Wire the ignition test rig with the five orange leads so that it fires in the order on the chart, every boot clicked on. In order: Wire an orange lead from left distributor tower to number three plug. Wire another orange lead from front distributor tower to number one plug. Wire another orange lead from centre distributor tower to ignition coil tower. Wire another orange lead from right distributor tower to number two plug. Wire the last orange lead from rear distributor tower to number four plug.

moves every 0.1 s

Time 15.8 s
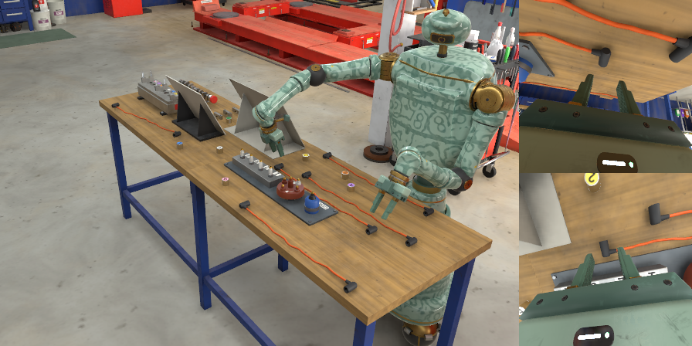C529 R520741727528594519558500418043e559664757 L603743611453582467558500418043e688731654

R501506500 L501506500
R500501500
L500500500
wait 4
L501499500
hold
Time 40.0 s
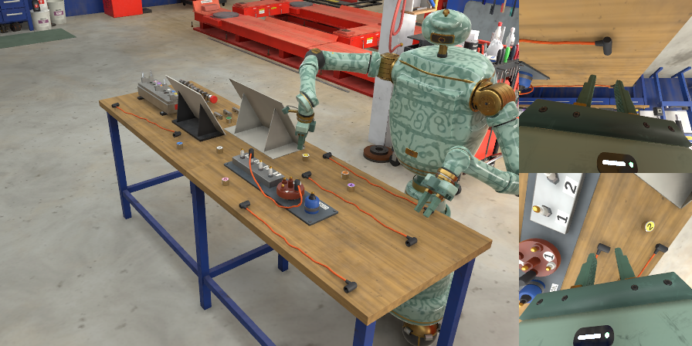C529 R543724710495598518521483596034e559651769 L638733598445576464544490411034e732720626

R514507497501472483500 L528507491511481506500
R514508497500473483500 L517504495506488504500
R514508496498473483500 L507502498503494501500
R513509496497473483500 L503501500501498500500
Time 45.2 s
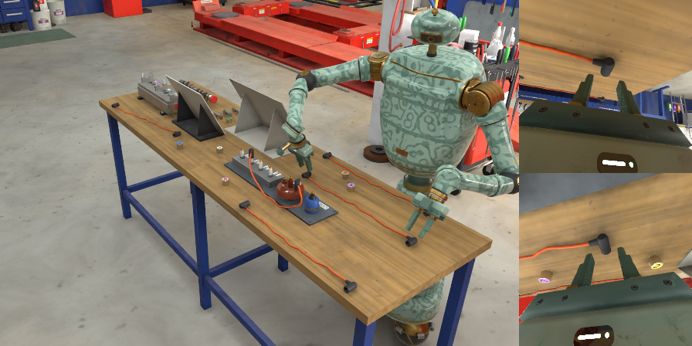C529 R549751710528594520441500581043e551673765 L631751594449577462559500419043e726724637

R506520503 L493517494
R505518503 L494515495
R503512502 L495510497
R501506501 L498506498
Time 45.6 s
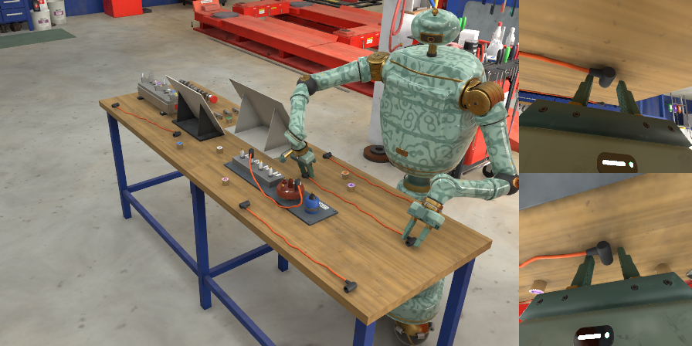C529 R551758711528594520441500581043e552678765 L628757592449577462559500419043e723725637

R500502500
hold
hold
R501500501500500500460 L500501501500500500460
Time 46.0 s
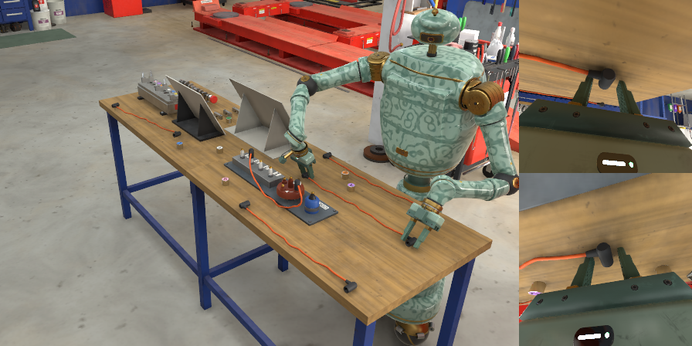C529 R551759711527594520441500581043e552678764 L627758591449577462559500419043e723725637

R501500501500500500460 L500502500500500500460
R500499500500500500475 L500501500500500500478
hold
hold
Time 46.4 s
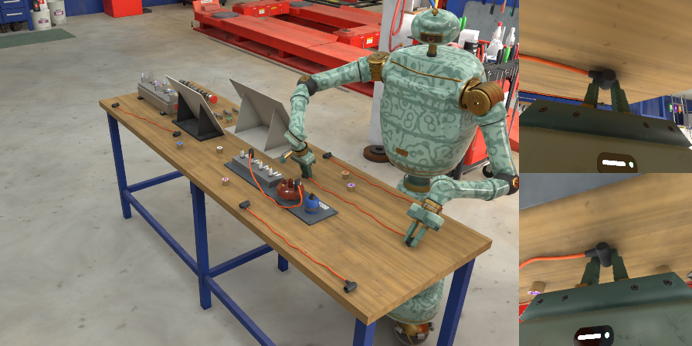C529 R551759711527594520441500581021e552678765 L627758592448577462559500419021e723725637

R500500500
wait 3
R500498500 L500500500
R500495500 L500496500
R500486500 L500487500
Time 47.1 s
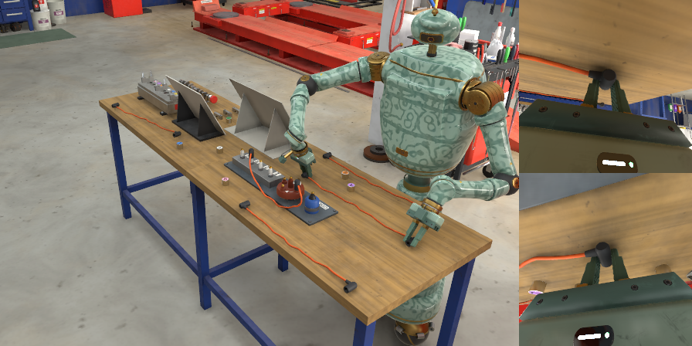C529 R551759711527594520441500581021e552678765 L627758592449577462559500419021e723725637

R500477501 L500477501
R500469501499500501500e496481509 L498469503498503499500
R498465500497499502500e496478512 L494464506495507497500
R495464501494499504500e498479518 L489463512491513495500
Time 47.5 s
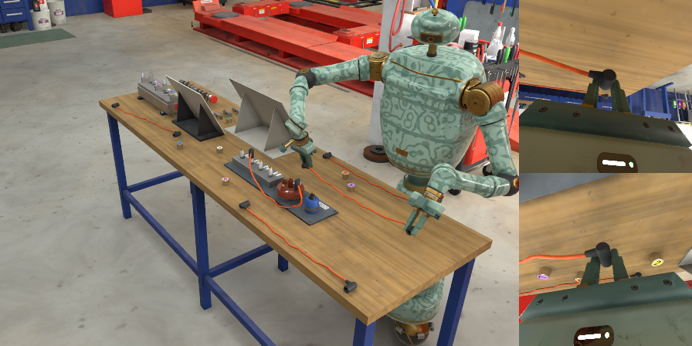C529 R551746711525595517440501580021e550670769 L626745593448577462555496416021e721724633

R493464501491499506500 L484462519488518492500
R491466500489498508500 L480463525485522490500
R490469500488498509500 L477467528482525489500
R489472500487498510500 L474470530482526489500
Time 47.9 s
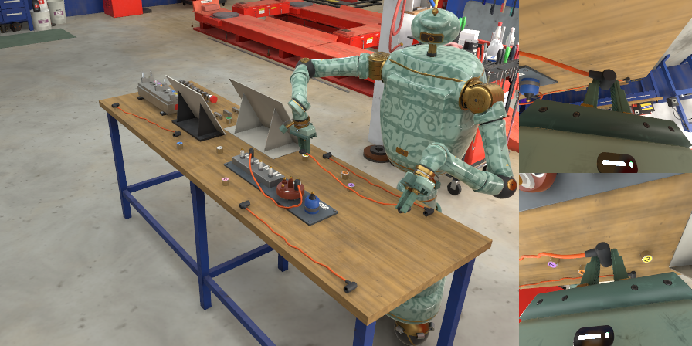C529 R547731711513599502438506578021e551663780 L618729603446575461523469408021e712721625

R488474501487498511500 L473473532482526489500
R488477501487498510500 L472476534482526489500
R487479501487498510500 L470478536481525489500
R487482501488498511500 L469482537481525489500
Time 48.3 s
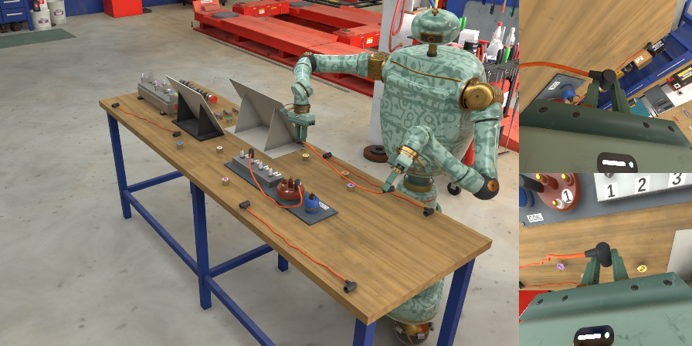C529 R541720711497598483434511574021e555661792 L605719618444573461481443420021e693719621

R487485501488498511500 L468486538481525489500
R487489501488498511500 L468489540481525489500
R486491502488498511500 L467491540481525489500
R486494502488498512500 L467494540481524490500
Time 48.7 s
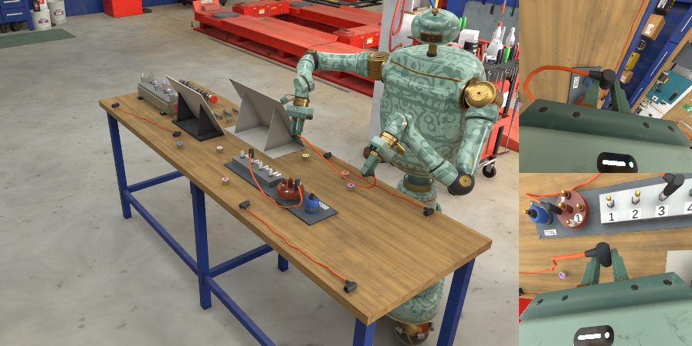C529 R535715712482592465430512570021e560661802 L591713635441571461445430455021e673715623

R486496501488498512500 L467497540481524490500
R487496501488499512500 L468499539481524489500
R487496502488499512500 L469499539480524489500
R487497502488499512500 L470499538480524490500
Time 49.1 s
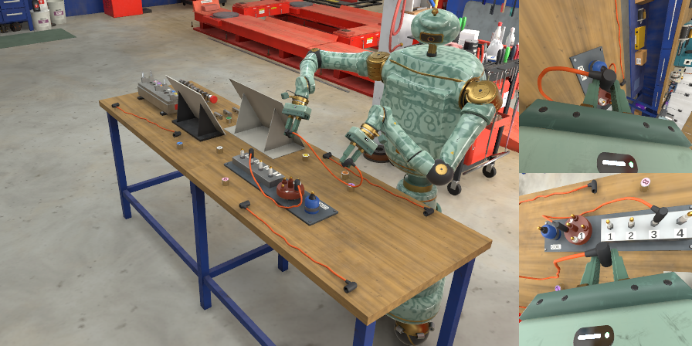C529 R529713713467580449426511566021e565661810 L576713653439569461425434501021e655708628

R487497502488499512500 L470499537480524489500
R489497502489499513500 L472499534480524489500
R489498502489499513500 L474500533480524489500
R490499501489500513500 L476503530480523489500
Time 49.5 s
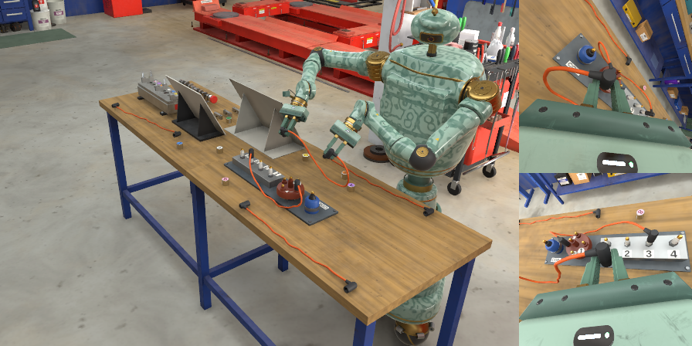C529 R523712713454562437423507563021e570661816 L563713668437567461424456548021e641696634

R490501502489500513500 L477506528480523490500
R491507502489500512500 L479512525481522490500
R492512501490500512500 L482518522482520490500
R495520500492499510500 L488526516486517492500
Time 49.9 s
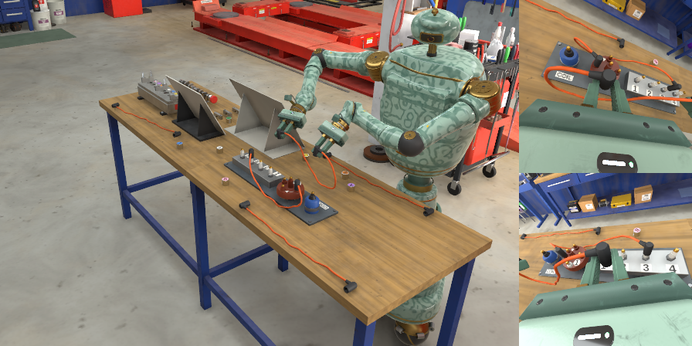C529 R519715714445545429422503562021e571664817 L555717678435565461438484577021e632687642

R497526500494499507500 L493533510490512495500
R499526499497500504500 L496533505495507497500
R501522500499500502500 L499528502499503499500
R501514500499500501500 L501518501
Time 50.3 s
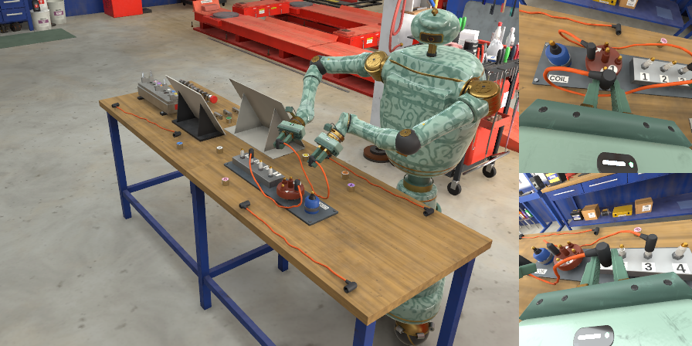C529 R518728714443535426421500561021e570671814 L552731682433564462451500587021e632689645

R501506500 L501509500
R500502500 L501503500
L501501500500500499500
hold
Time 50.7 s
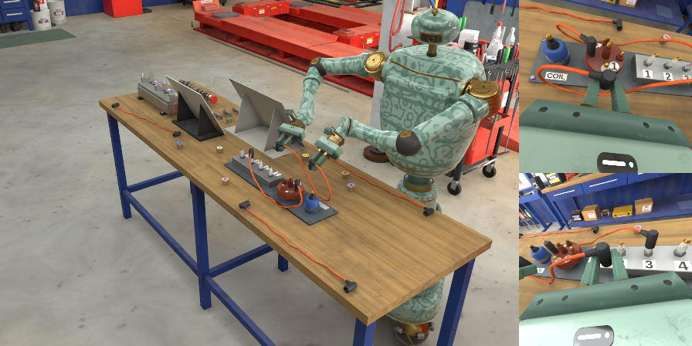C529 R518729714442534426421501561021e570672813 L552734682434565462451500587021e632689645

L501499500500500500500
hold
L500500500
hold
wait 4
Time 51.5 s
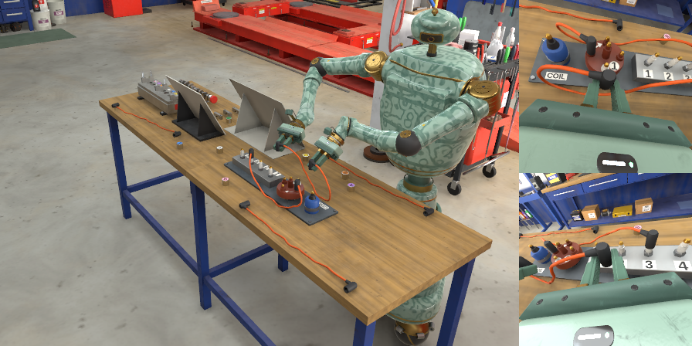C529 R518729714442534426421501561021e570672813 L552734682434565462451500587021e632690645

L498500499
L494501496
L489502493
L484504491500501500500e495492502
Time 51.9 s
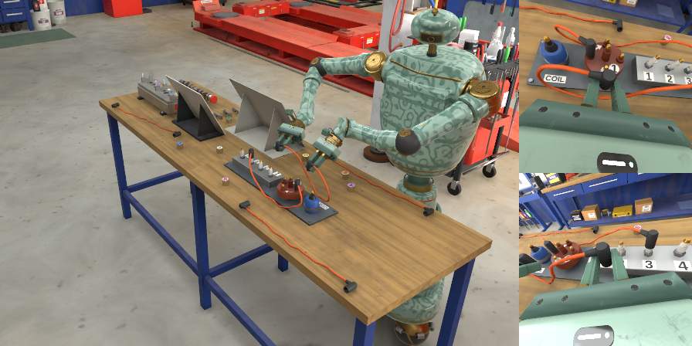C529 R518729714442534426421500561021e570672813 L549735681434565462451500587021e632689646

L482504490
L482504489
L485505491
L488507492
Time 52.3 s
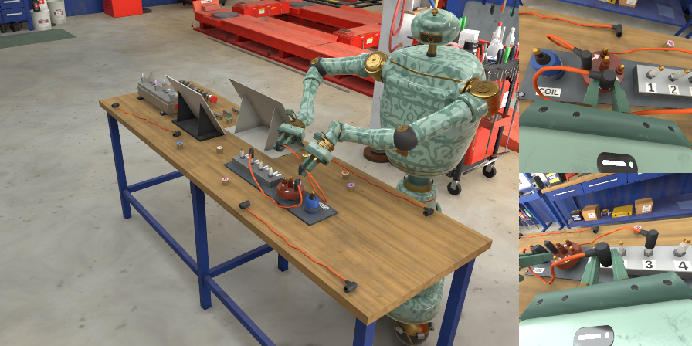C529 R518729714442534426421500561021e570672813 L541737676434565463451501587021e630686648

L493510495500501500500
L498512499
L501512501
L501511500
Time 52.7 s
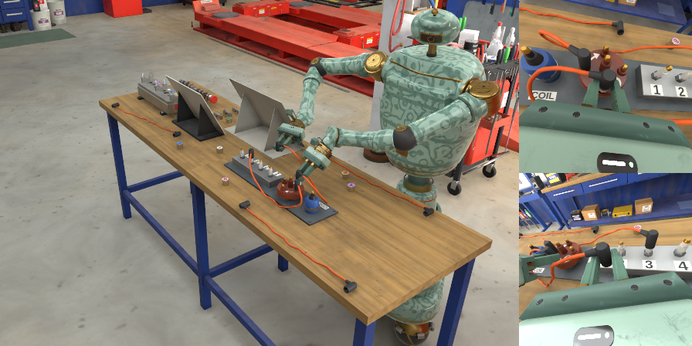C529 R518729714442534426421500561021e570672813 L539742675434565463452501588021e630687650

L501510500
L501512500
L501512500
L501511500
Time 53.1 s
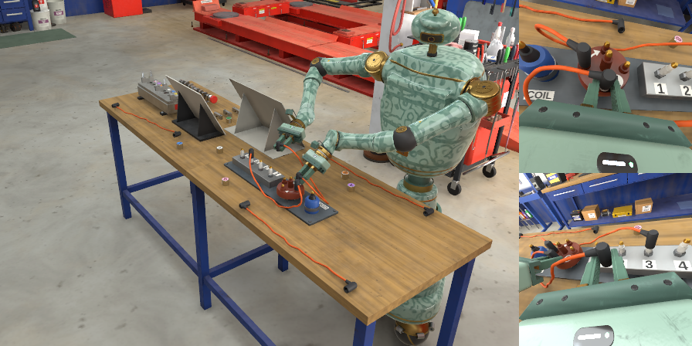C529 R519729714442534426421500561021e570672813 L539745675432563463452501588021e630689652

L501509500
hold
hold
L501506500
L501502500
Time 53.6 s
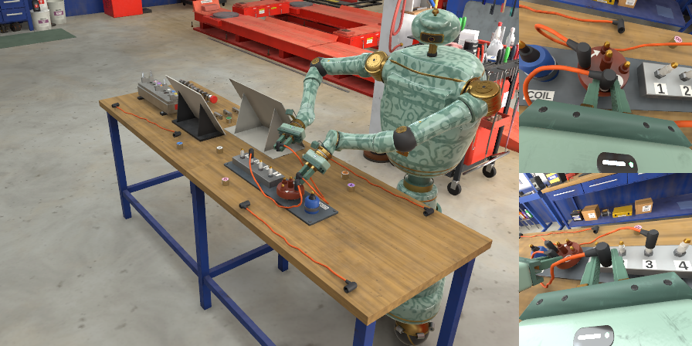C529 R519729714442534426421500561021e570672813 L539745675432563463452501588021e630689652

L501500500
L501498500
L501497500
hold
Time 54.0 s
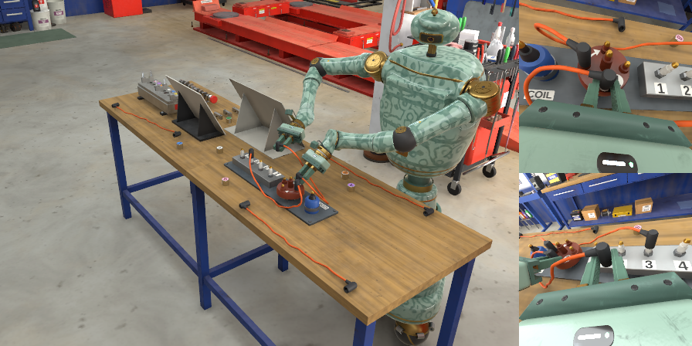C529 R518730714442534426421501561021e570672813 L539745675434565463452501588021e630689651

hold
L500498500499500500513
L501499500
L502500501
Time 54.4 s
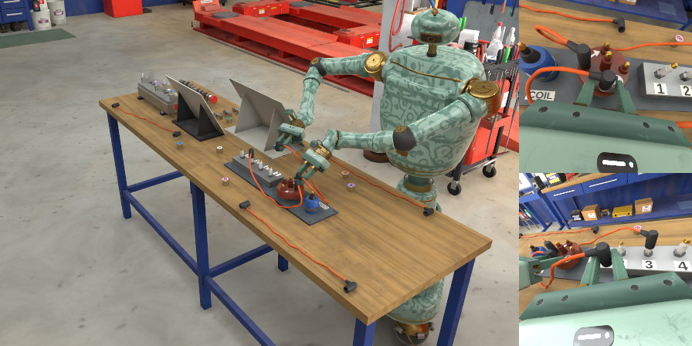C529 R518729714442534426421500561021e570672813 L539744675434565463452501588034e630688652

L503499502
L507495504
R501499500 L511491506
R502498499 L514485507
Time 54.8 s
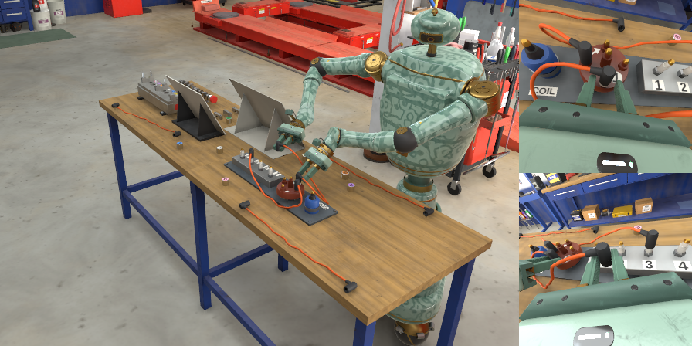C529 R518729714442534426421501561021e570672813 L541743676434565463452501588034e630689649

R504497496 L516479508e501495489
R509493488 L517473505e501493486
R515491481 L519470501e503494482
R519494475 L522471488e507495473
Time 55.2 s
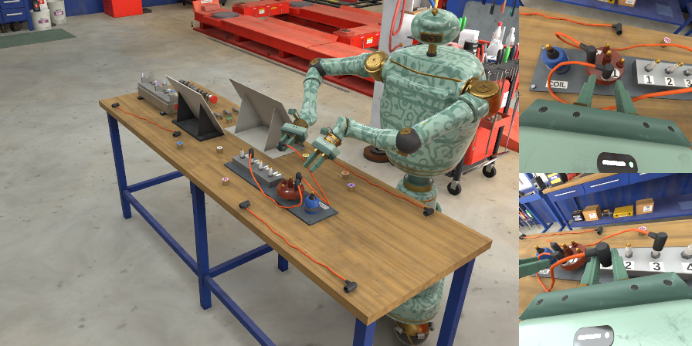C529 R522727709442534426421501561021e569673812 L549731679433565463453501588034e632686642

R521499473501500500500 L526472476500500500500
R518504477 L528475468500500501500
R514506482 L530478464500500501500
R509505490 L531480462
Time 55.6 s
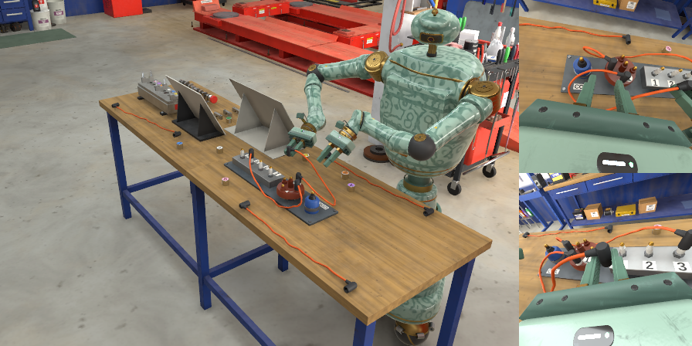C529 R530728699442535426421500561021e566679806 L562720666432564464453500588034e639684625

R504502496 L531482462499500500500
L532485461499501500500
R501500500500501500500 L532487461
L532490461500500500500
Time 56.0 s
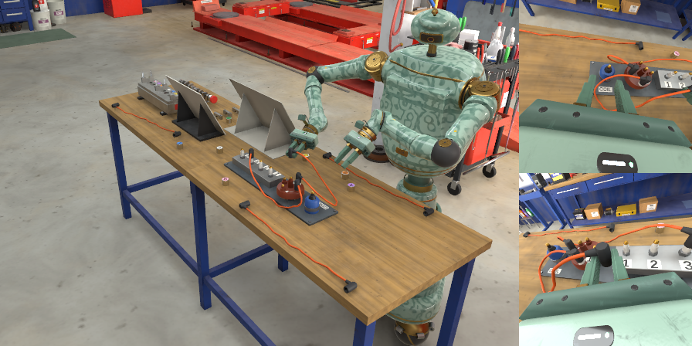C529 R531729698442535426421500562021e566680805 L576713649431564465455500589034e654681608

L532492461
R500499500 L532494460500501501500
L532496459
L531500458499501500500
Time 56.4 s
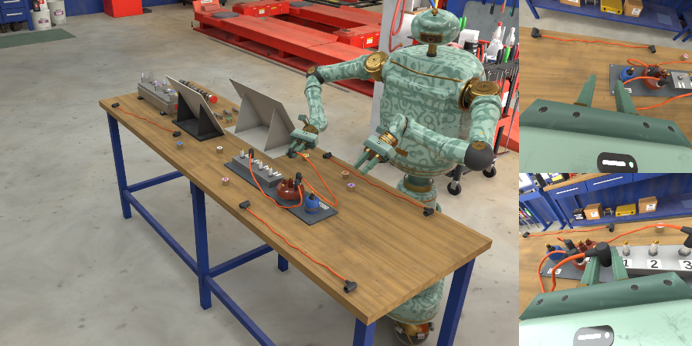C529 R531729698442535426422500562021e566680805 L590711632430563466456499590034e675677595

L528502457
L527505457e554486488
L527507457500501501500
L531509459
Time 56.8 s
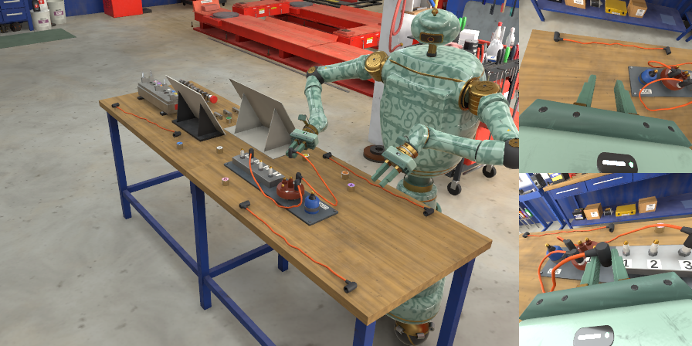C529 R531729698442535426422500562021e566680805 L602713613429562466457500590034e700671589

L534509463499501501500
L533508471
L530507478
L520504487
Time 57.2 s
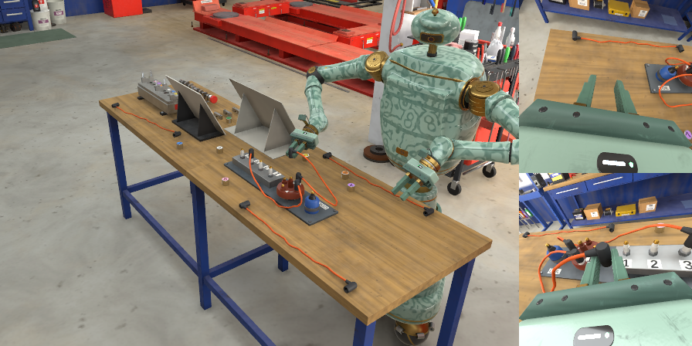C529 R531729698442535426422500562021e566680805 L616717599428561467458500591034e721667592

L509502494
L503501498
hold
hold
hold
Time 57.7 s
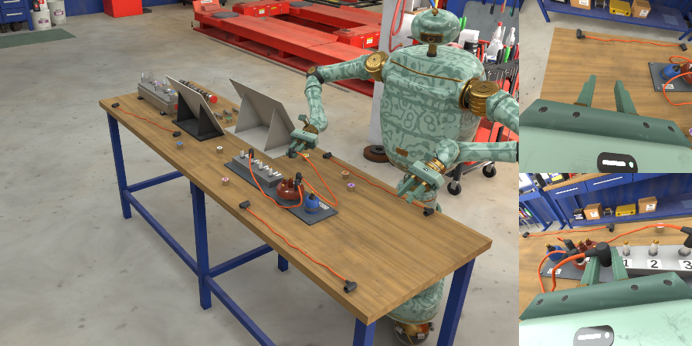C529 R531729698442535426422500562021e566680805 L618717598429562467458500591034e724666592

R498500499
R494501498499500501500
R489502497
R484503496499500501500
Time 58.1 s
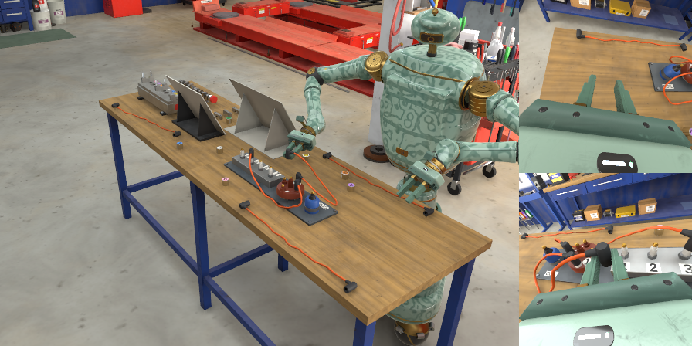C529 R527730697441533426422500562021e565681803 L618717598429562467458500591034e724666592

R481503494499500501500
R480503494499500501500
R481502494499500501500
R481502494499500501500
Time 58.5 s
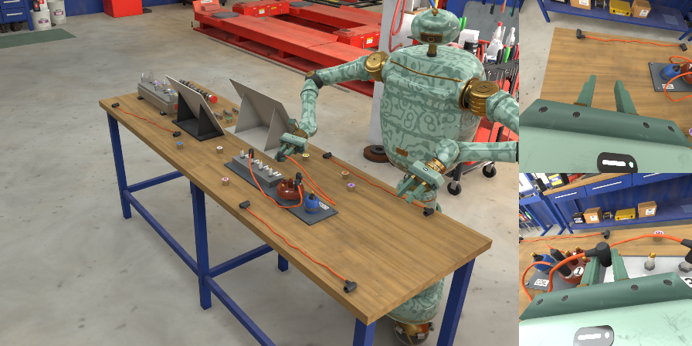C529 R518731694441531425421499562021e564683800 L618717598429562467458500591034e724666592

R481503495499500501500
R482504495499500501500
R485505496499500501500
R489506497499500501500
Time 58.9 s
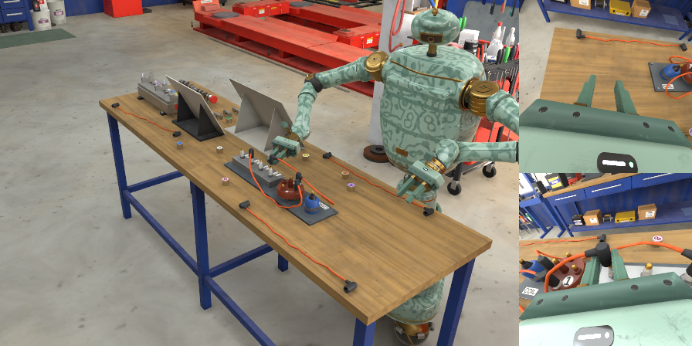C529 R511734692441530425421499561021e563686796 L618717598429562467458500591034e724666592

R494509498
R498510499
R500508501
R501504501
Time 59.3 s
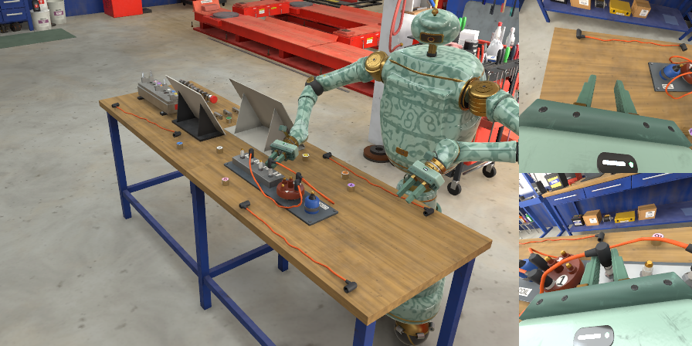C529 R510737691441529425421499562021e564689794 L618717598429562467458500591034e724666592

hold
hold
hold
R500503500
R501506500
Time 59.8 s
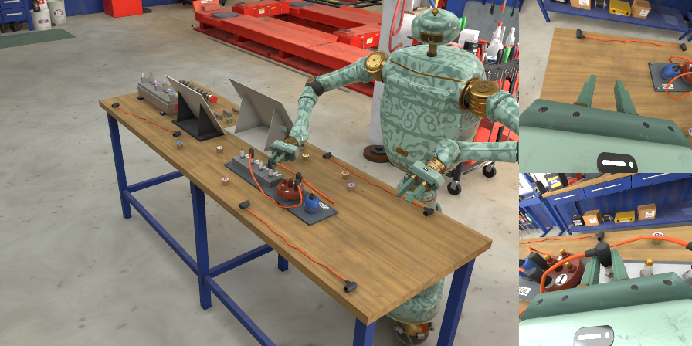C529 R510738692441529425421499562021e564689794 L618717598429561467458500591034e724666592

R500509500
R500511500
R500512500
R500513500
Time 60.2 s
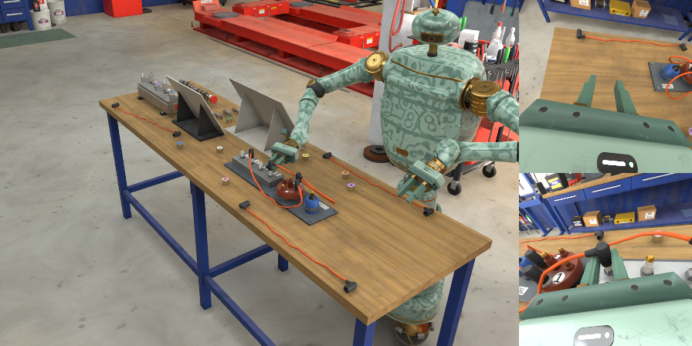C529 R510740692440528425421499562021e565692794 L619717598429561467458500591034e724666592

R500510500
hold
hold
R500506500
R500503500
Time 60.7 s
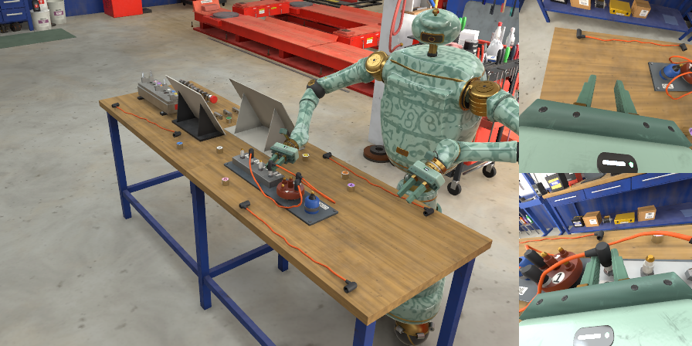C529 R510740692440528425421499562021e565692794 L619717598429561467458500591034e724666592

R500500500
R500498500
R500497500
hold
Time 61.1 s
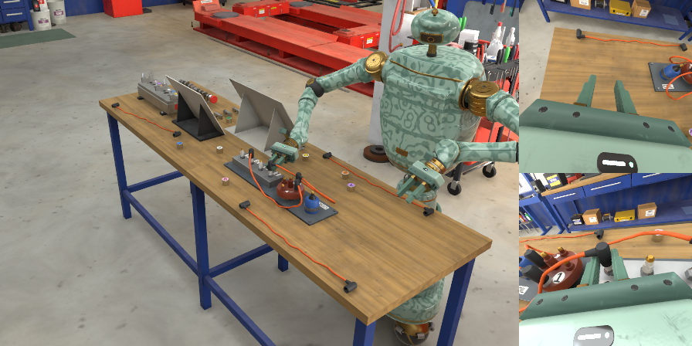C529 R510740691441530425421499562021e564690794 L618717598429562467458500591034e724666592

hold
R500498500499500501513
R500499500
R503500500500500500500
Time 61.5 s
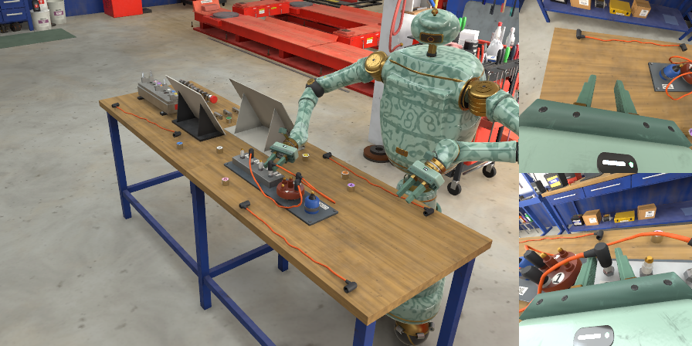C529 R510740692441529425421499562034e564691794 L618717598429562467458500591034e724666592

R503500502
R505499506
R508496511
R512493515
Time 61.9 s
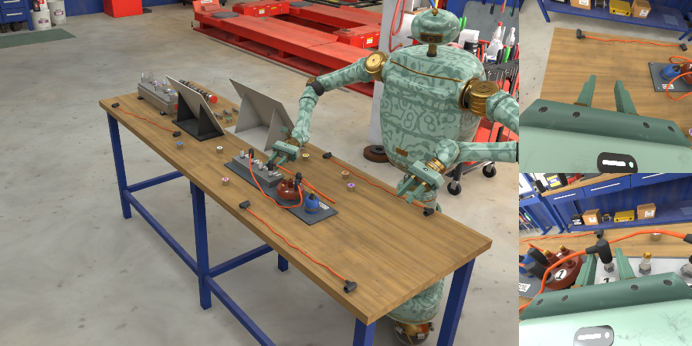C529 R512739694441529425421499562034e565689797 L618717598429562467458500591034e724666592

R514489516
R515483516501500498500
R516480515503500496500
R518482510508499490500
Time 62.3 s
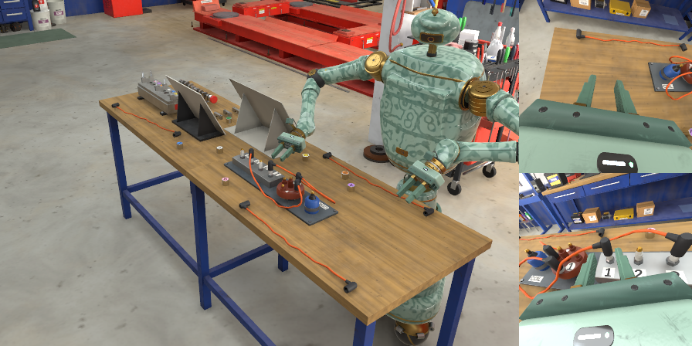C529 R519732701441533426422500562034e566681805 L618717598429562467458500591034e724666592

R520486505512499485500
R522492502515499482500e490468499
R523497501516499479500
R524498501518499478500
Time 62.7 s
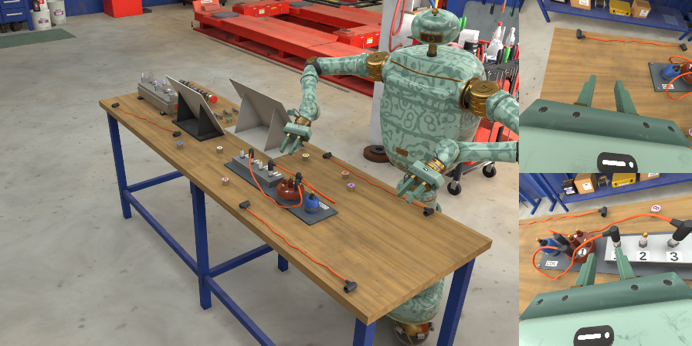C529 R527728703454560435422508562034e563668805 L618717598429561466458500591034e724666592

R527499501520499476500
R529500501522500475500
R530501501523501475500
R530502502524501476500
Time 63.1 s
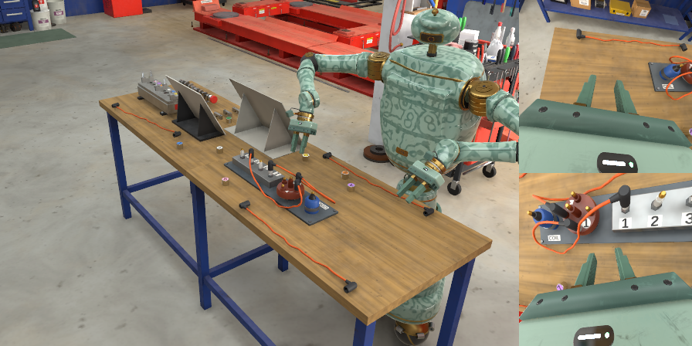C529 R538728703477586455426514566034e557662796 L618717598429562466458500591034e724666592

R529502503525501476500
R529502503525501477500
R529503502525502478500e487489453
R528505503526502479500e490491450
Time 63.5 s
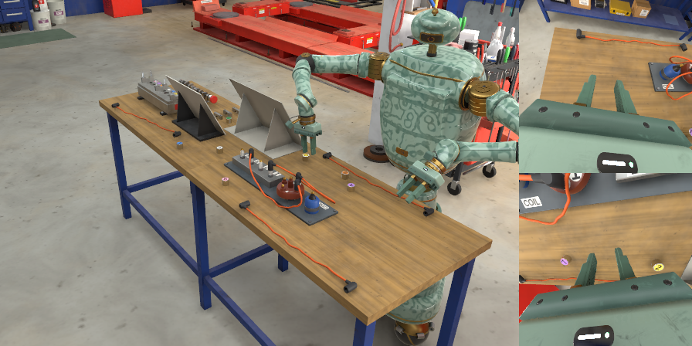C529 R552730705513599494434513574034e550658778 L618717598429562466458500591034e724666592

R527506503526502479500e494496449
R526506502525502481500
R522506502521502485500
R515505501515501489500
